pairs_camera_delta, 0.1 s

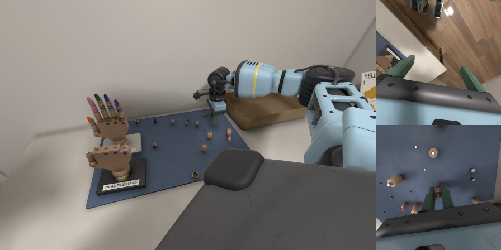R 120 -20 716, 0 76 65, -19 -63 75, 16. L -262 158 0, 0 76 65, -61 51 -61, 110. Base. Head -52 40. Camera 487, 0 -76 -64

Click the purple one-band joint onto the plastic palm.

R: position x=-23 y=-8 z=-33 rotation rx=+0.0 ry=+0.1 rz=+0.0 grip=-16 | L: position x=+0 y=+0 z=+0
